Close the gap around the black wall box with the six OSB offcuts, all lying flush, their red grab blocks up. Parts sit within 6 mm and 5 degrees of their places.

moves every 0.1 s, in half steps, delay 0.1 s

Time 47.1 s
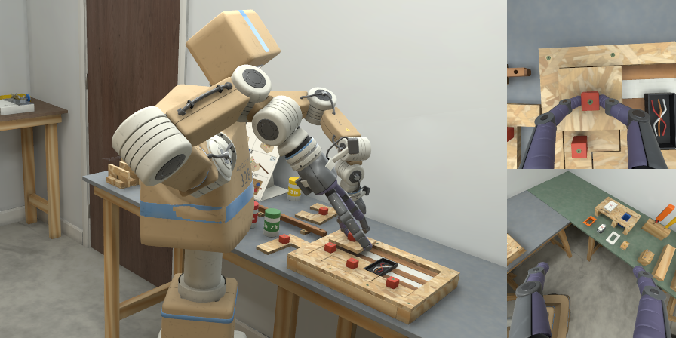C518 R556599482567573490491494401126t500426646i500574647e468562459 L592685669520595523575500433020t500517646i500480646e556589692

hold
hold
L498498503
hold
L498496503
L498496503
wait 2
L499502502
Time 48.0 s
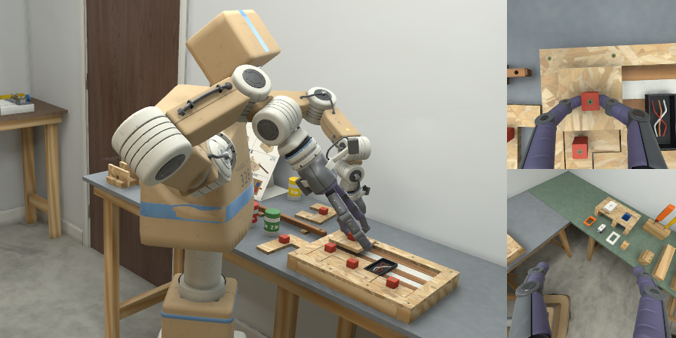C518 R556599482567573490491494401126t500426646i500574647e468562459 L592685670520595523575500433020t500517646i500480646e556589693

L498508503
L498510503
L498510503501500498500
L498510503
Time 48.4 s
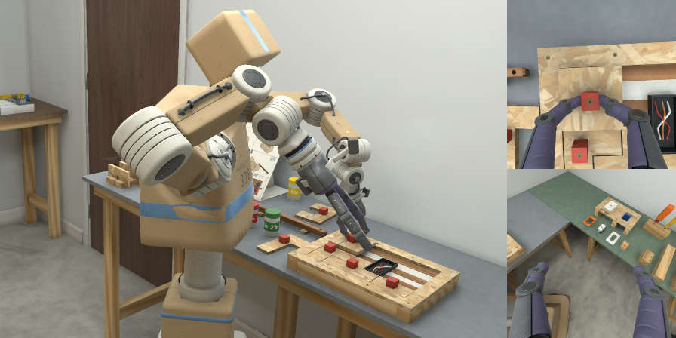C518 R556599482567573490491494401126t500426646i500574647e468562459 L592687670520595523575500434020t500517646i500480646e556590693

L498510503t500484493i500525490
L496508502t500486494i500521492
L496506502t500488495i500519493
L496504502t500489496i500517494
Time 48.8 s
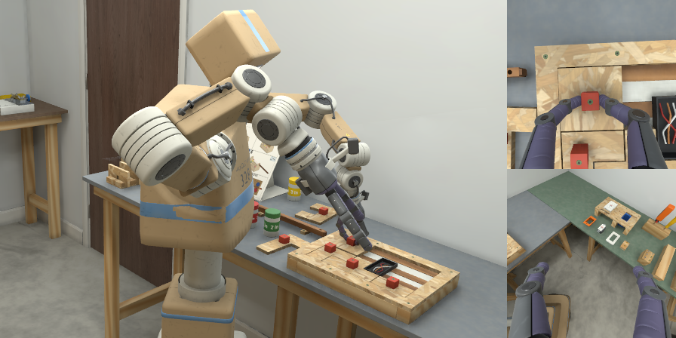C518 R556599482567573490491494401126t500426646i500574647e468562459 L592689670520595523575500434020t500517646i500480646e556592692

Lt500490496i500516495
Li500515495
Lt500491496i500514495
Lt500493498i500511497
Lt500498499i500504499
L499494502t500501500i500499500
L498486503t500503500i500497500
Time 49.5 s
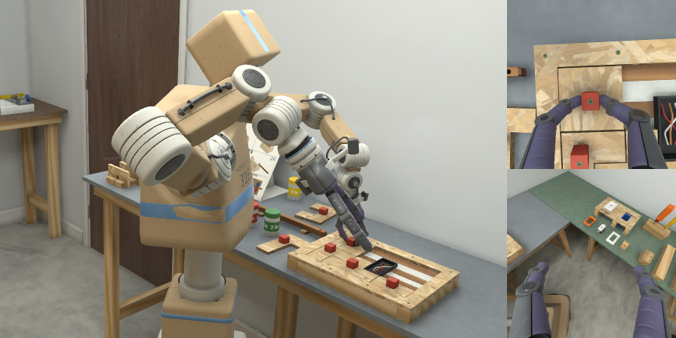C518 R556599482567573490491494401126t500426646i500574647e468562459 L592690670520595523575500433022t500518646i500480647e556593692

L498474503t500504500i500495500
L496452502500502503500t500512500i500490500
L488438503502508504500t500510500i500493500e495452506
L469446509503526510500t500506500e489444515
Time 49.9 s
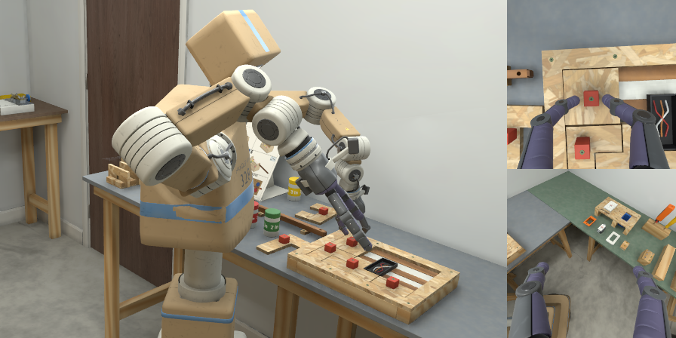C518 R556599482567573490491494401126t500426646i500574647e468562459 L591682670520595523574501432038t500527646i500472647e556589693

L450466518505542516500
L437482521505554516500
L435492522503556512500
L437498521502556511500
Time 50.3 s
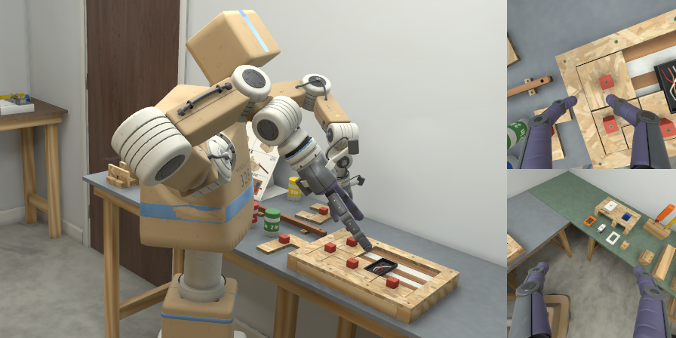C518 R556599482567573490491494401126t500426646i500574647e468562459 L581676674518596520548509413044t500530646i500470647e552580699

L439498522503554512500
L439498519504554518500
L441498519506554522500
L445498517508550526500
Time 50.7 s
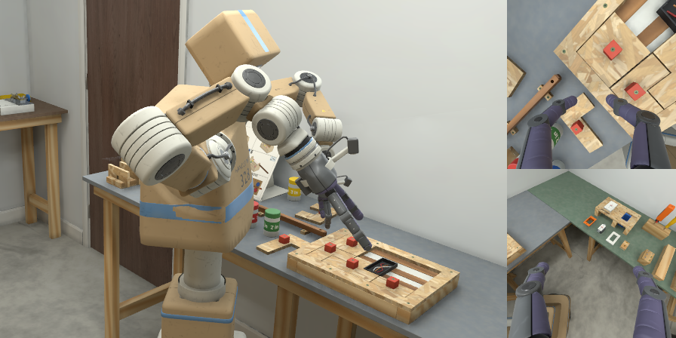C518 R556599483567573490491494401126t500426646i500574647e468562459 L568676678515598516508514401044t500531646i500470647e546580709

L449498515510548530500e501488498
L452498515510546534500e507488490
L455498514508542536500e511494485
L453502513506542536500e512500484
